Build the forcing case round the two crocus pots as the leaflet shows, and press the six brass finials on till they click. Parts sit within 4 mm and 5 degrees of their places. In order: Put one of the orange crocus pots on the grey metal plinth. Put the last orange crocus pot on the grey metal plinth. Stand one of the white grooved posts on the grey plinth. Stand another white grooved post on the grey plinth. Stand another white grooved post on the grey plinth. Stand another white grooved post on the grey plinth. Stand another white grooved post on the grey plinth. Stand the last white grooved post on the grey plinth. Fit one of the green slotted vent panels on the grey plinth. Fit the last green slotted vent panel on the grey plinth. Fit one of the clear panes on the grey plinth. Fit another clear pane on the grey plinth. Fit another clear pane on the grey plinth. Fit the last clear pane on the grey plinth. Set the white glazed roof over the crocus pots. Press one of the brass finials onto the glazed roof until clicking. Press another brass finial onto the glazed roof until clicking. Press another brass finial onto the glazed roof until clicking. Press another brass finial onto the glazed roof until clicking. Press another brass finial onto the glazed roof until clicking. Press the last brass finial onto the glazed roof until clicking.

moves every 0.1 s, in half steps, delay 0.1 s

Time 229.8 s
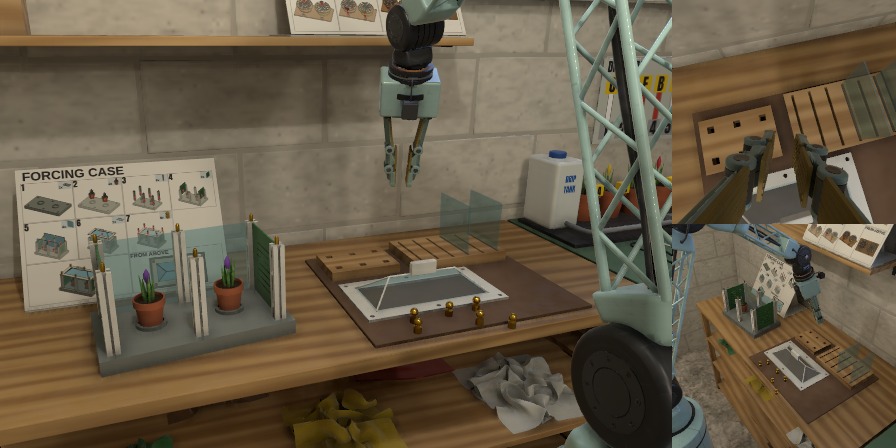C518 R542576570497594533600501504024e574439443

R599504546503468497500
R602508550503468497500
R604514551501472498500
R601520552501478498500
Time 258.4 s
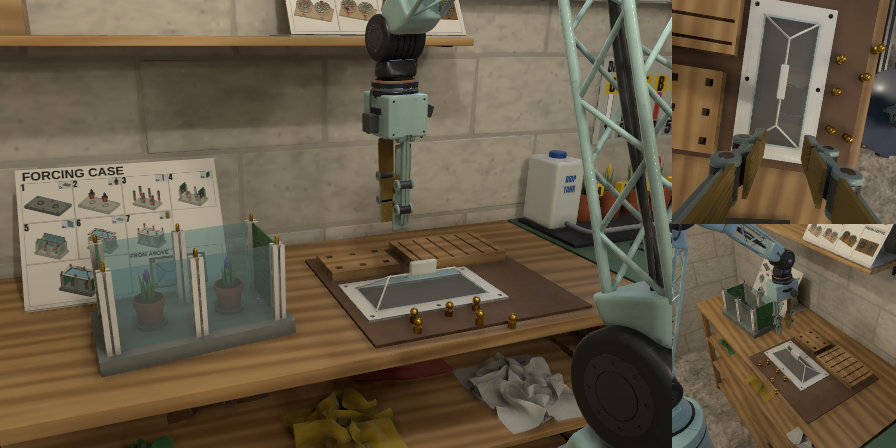C518 R534588529502600500535500406045e571438439

R568546540501502502500
R547552529
R524546512
R508534506
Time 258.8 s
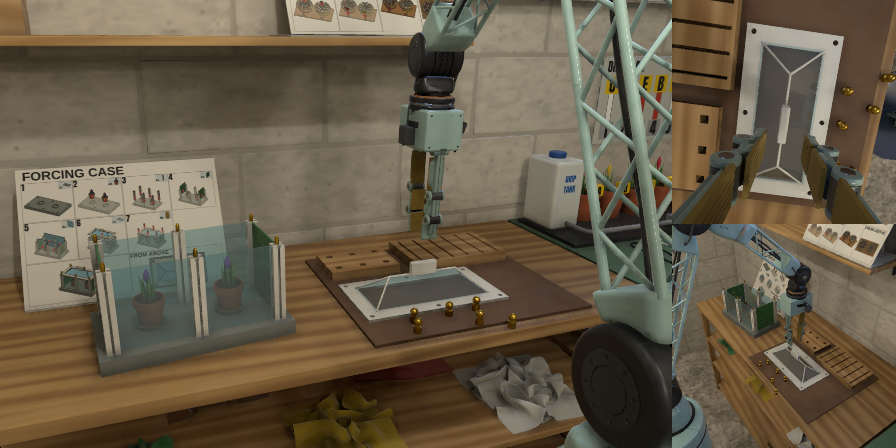C518 R547598537498600499534499406045e574441448

R500518500
hold
hold
hold
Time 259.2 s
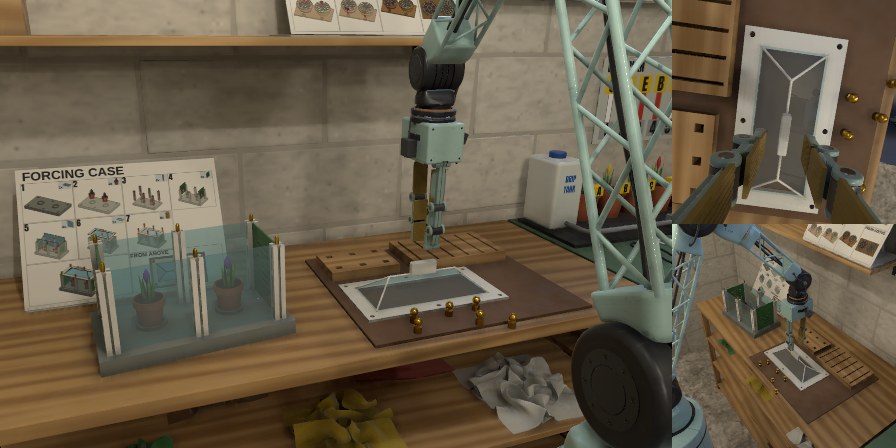C518 R548601537500600500534500406045e573441449

R500508500
R500520500
R500538500
R500552500
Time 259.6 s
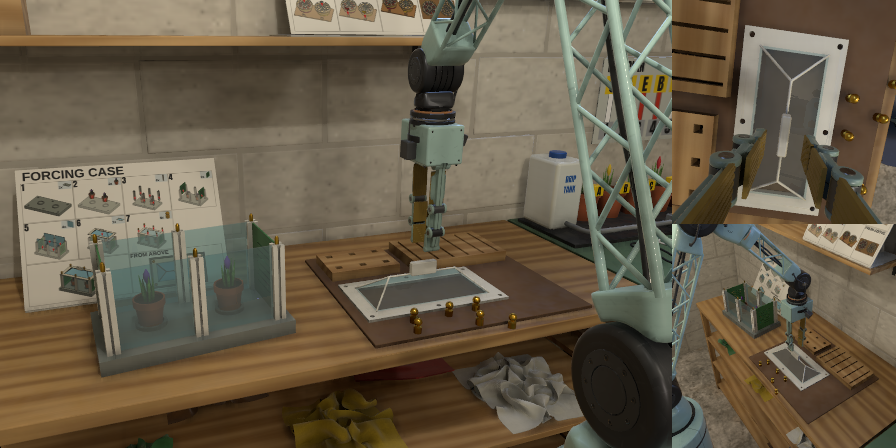C518 R548604537500600500534500406045e572442452

R500560500
R500558500
R500544500502500499500
R500528500
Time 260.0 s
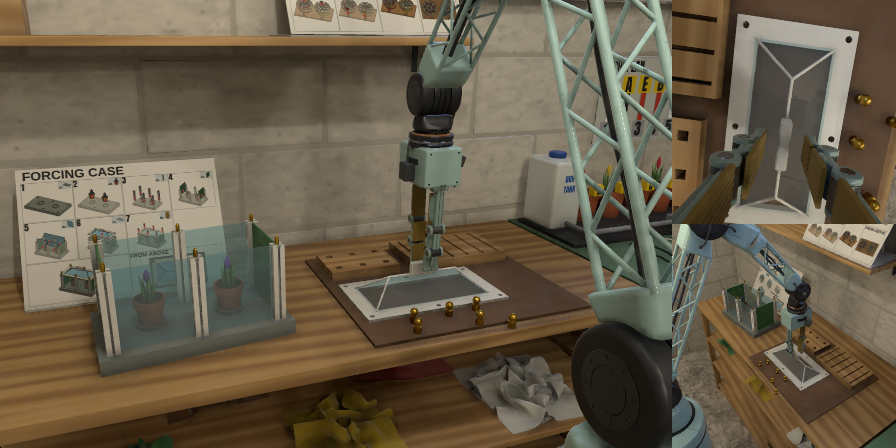C518 R548616537500600500534500406045e570446459

R499512498
R499502498
hold
hold
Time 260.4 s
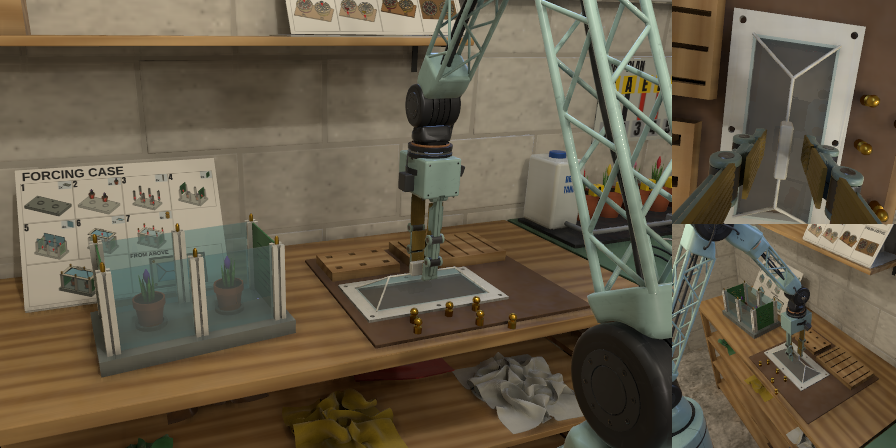C518 R547618537500600500534500406045e570446460

R500500500500500500460
R500500500500500500460
R500500500500500500460
hold
R500500500500500500465
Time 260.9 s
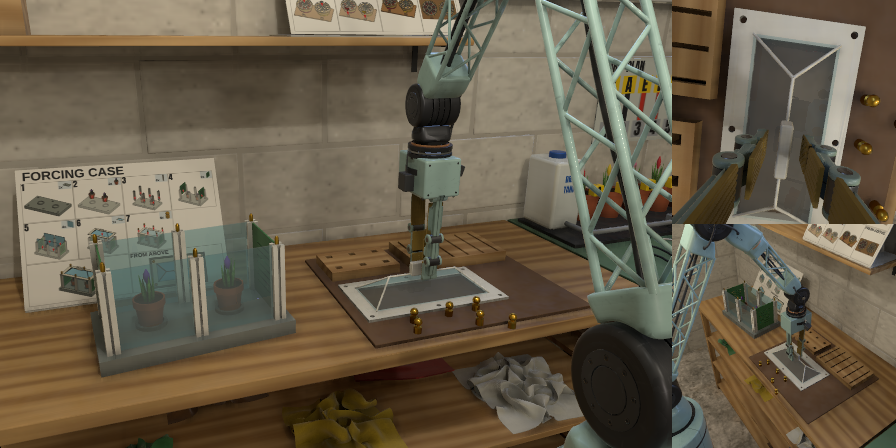C518 R547618537500600500534500406028e570446460

hold
hold
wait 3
R501486502
R498468501
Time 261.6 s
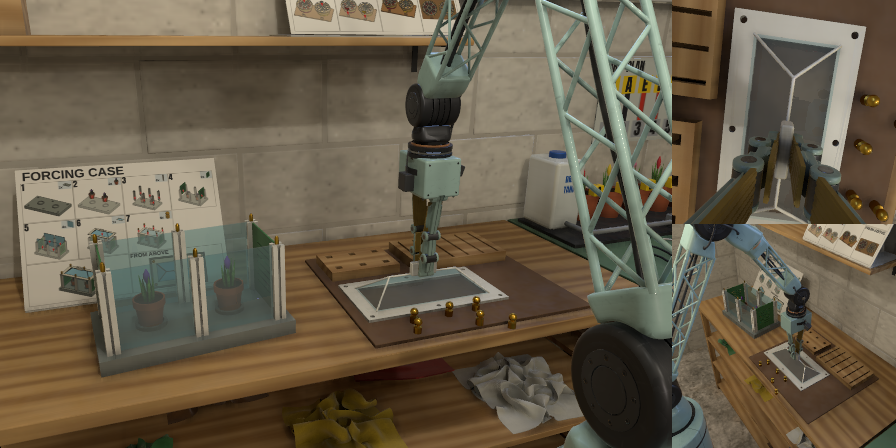C518 R547618537500600500534500406013e570446459

R493438498
R486416493
R470400489
R455398485
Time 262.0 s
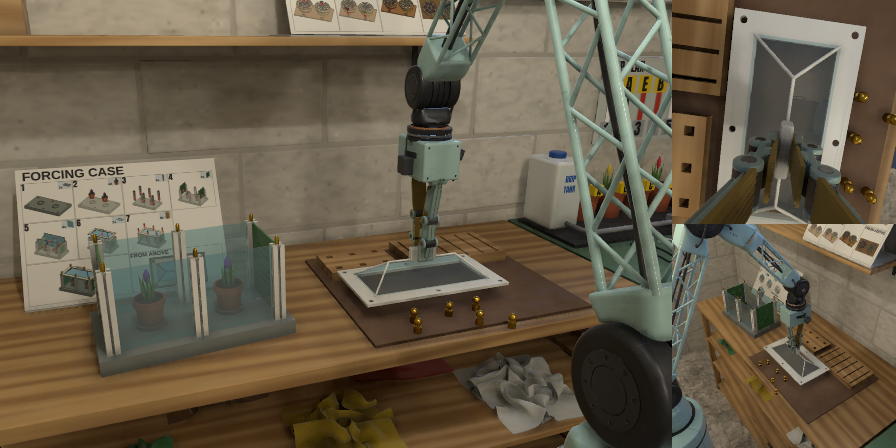C518 R546604536500600501534501406013e572441449

R437404481498498499500
R428410478
R419420476498496501500
R414424473
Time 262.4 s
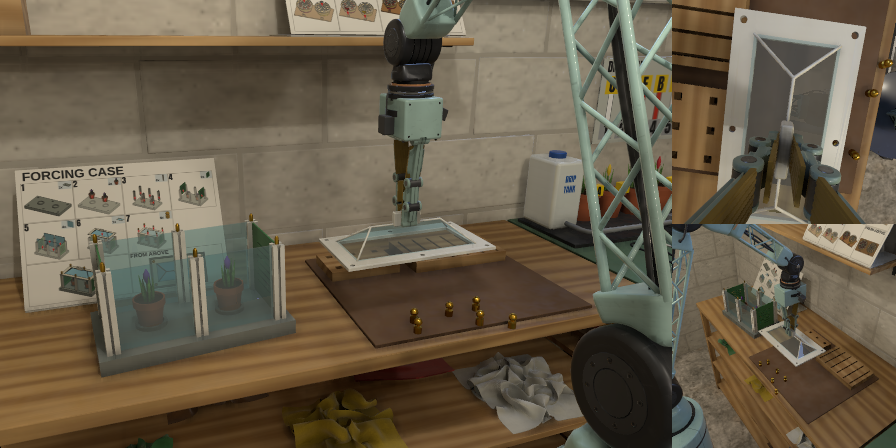C518 R533585532502600501535500406013e569437438

R408430472499496504500
R406436471
R403440470497496503500
R399444471
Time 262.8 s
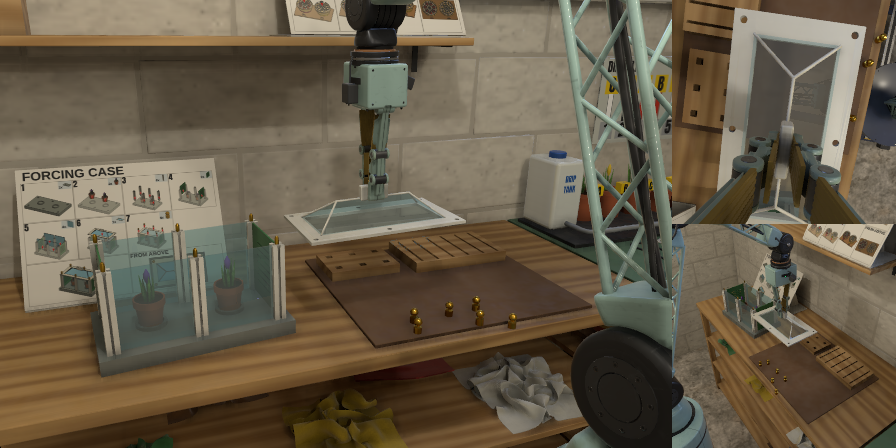C518 R514570526502600501537500407013e565436432

R397450471499496502500
R395454470
R392460468499496504500
R390468469
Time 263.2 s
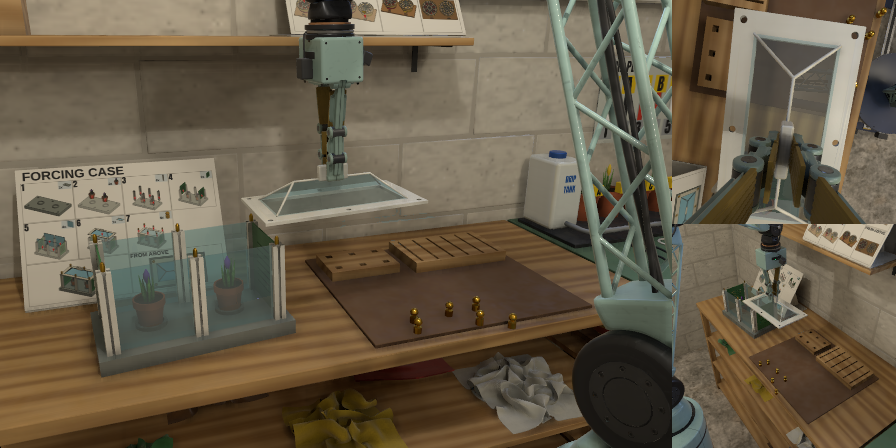C518 R493560520502600501539500408013e558437430

R388478467
R388484465499496502500
R387490464
R388496461499496504500
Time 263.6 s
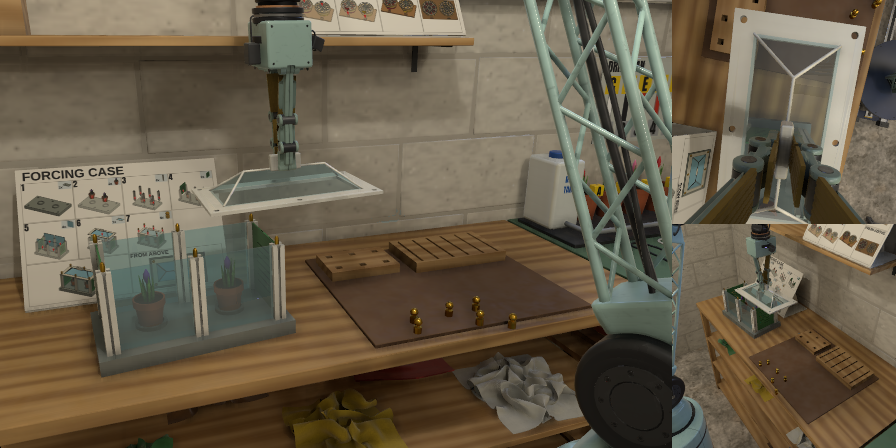C518 R470555513503600501541500409013e547440431

R388504461
R388510459497496505500
R390522461
R397534463
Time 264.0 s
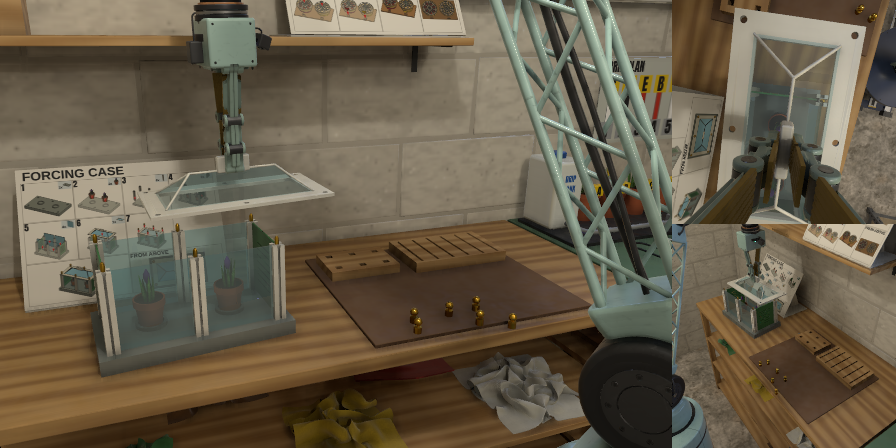C518 R447556505502600500543499410013e533445433

R417546468
R440554476
R468550490
R489538497
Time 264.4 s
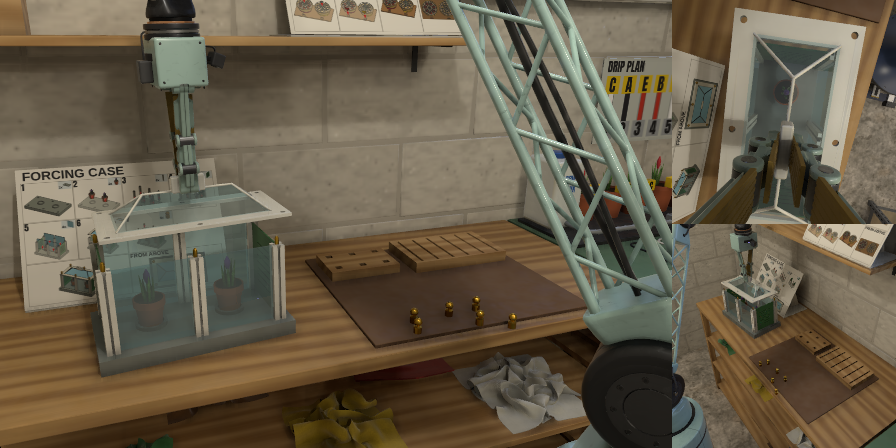C518 R431565499502600500544499410013e523450434

R500520500
R501506502501500502500
hold
R500500500
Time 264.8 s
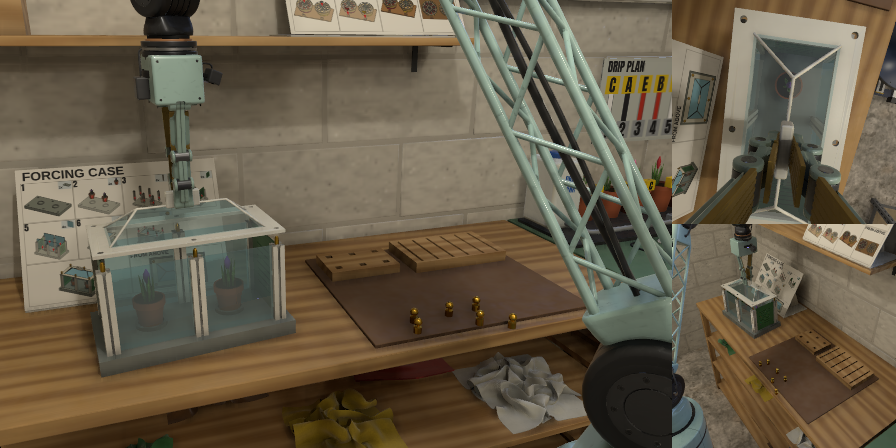C518 R431569499500600500544500410013e524450434

hold
hold
hold
R502502499500498500500
R502508499
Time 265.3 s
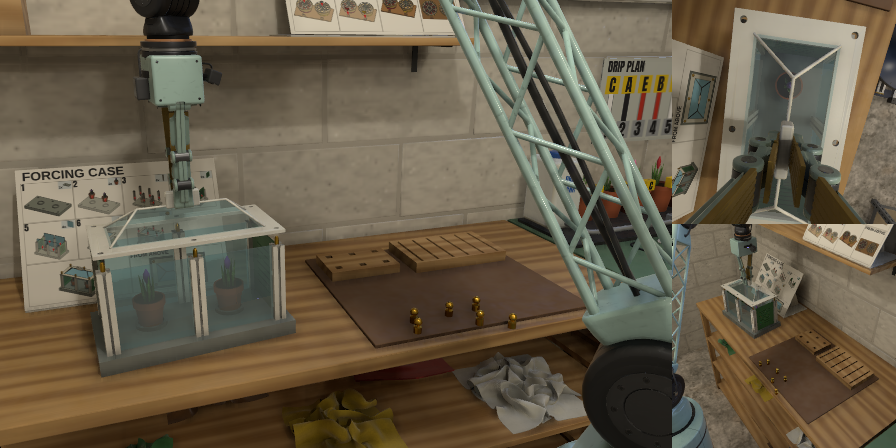C518 R431569499501600500544500410013e523450434

R502510499
R500510500
R500508500
R500510500
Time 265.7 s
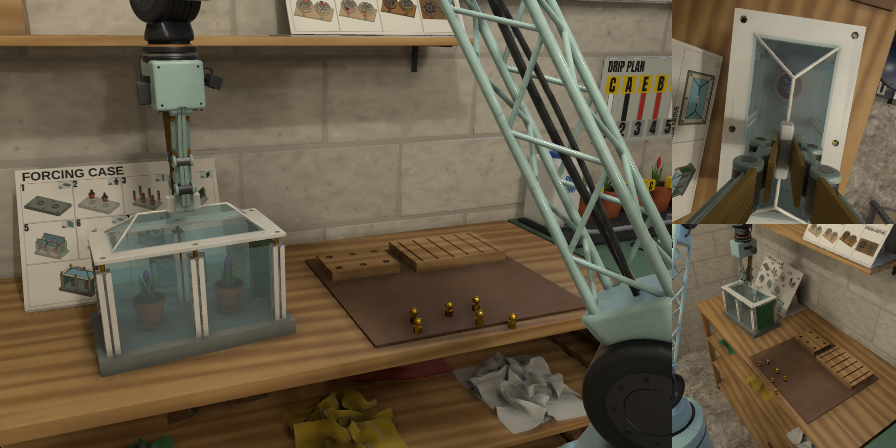C518 R431572499501600500545500410013e523451435

R500510500
R500508500
R500508500
R500508500
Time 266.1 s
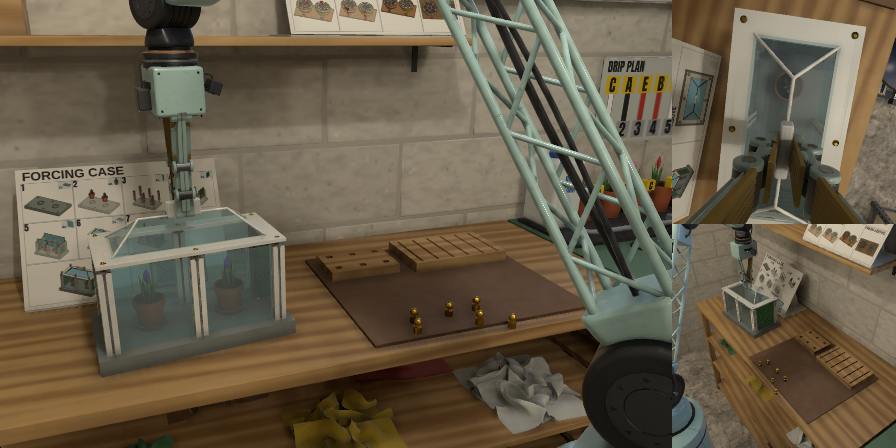C518 R431574499501600500544500410013e522451435

R500510500
R502508499
hold
R500502500
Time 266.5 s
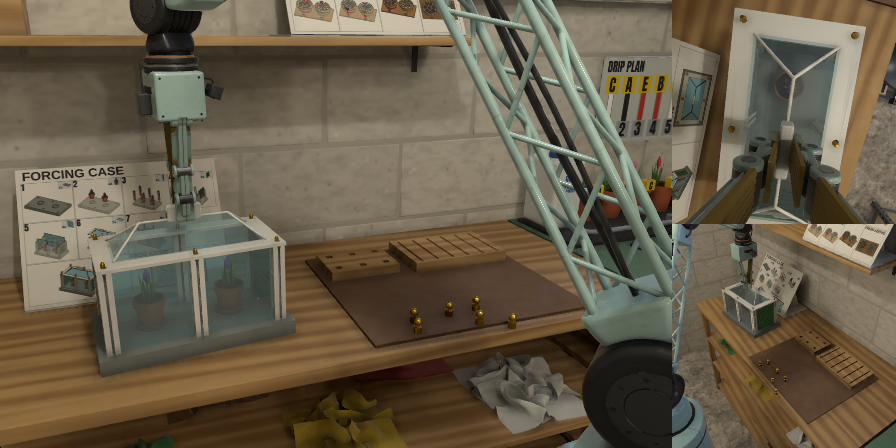C518 R431576499500600500544500410013e522451435

hold
hold
R500498500
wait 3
R500500500500500500531
hold
hold
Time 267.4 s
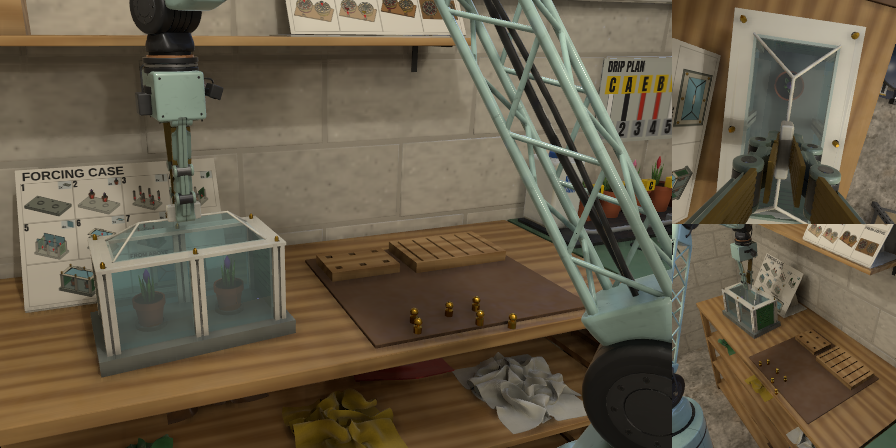C518 R431576499501600500545500410021e522451435

hold
hold
hold
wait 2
R500488500
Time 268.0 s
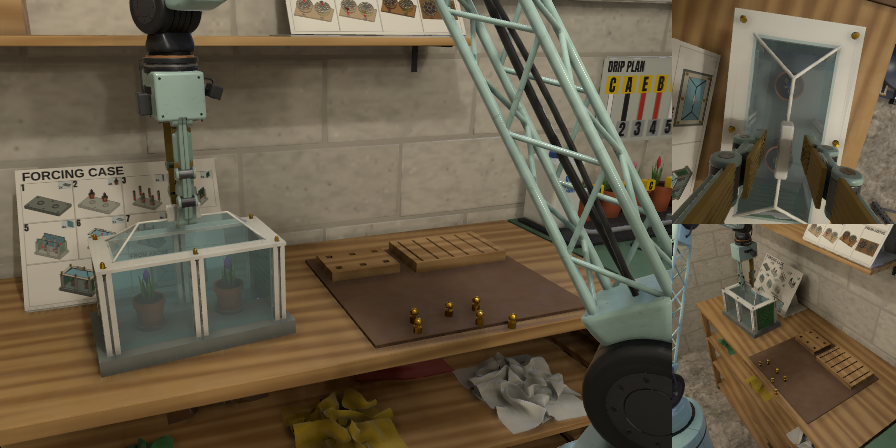C518 R431576499501600500545500410045e522451435

R502474499
R510454499500498500500
R521444503500494500500
R543450505500490500500
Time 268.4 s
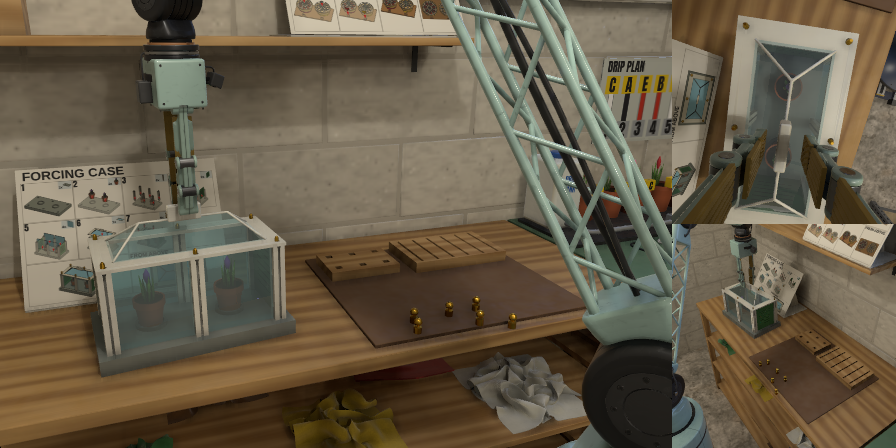C518 R433567499500600500546500411045e526449434

R564468506500486500500
R586492506499478498500
R600510509499470498487
R600524509499464498500
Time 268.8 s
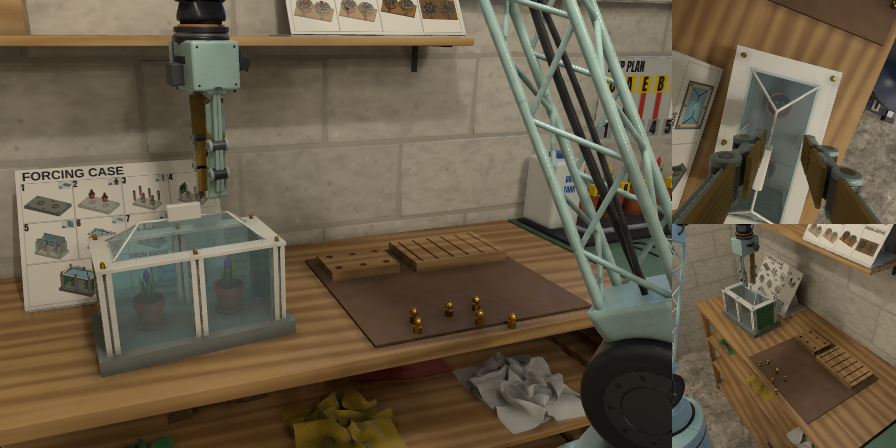C518 R449565500500600501559501420044e538443430

R595530508499462498500
R593532507499462498500
R592534505501462496500
R592534505501462496500
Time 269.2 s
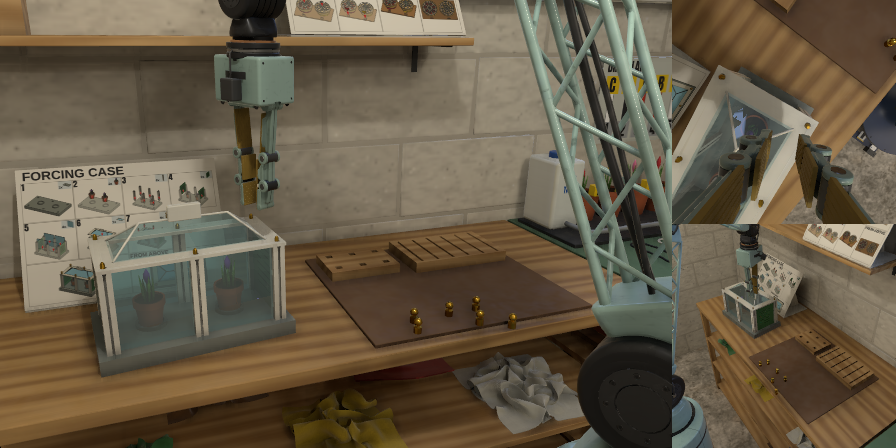C518 R469571502499600500579501439032e549439427

R590536503501462498500
R592536503501460498500
R593534500501460496500
R591534501501462496500
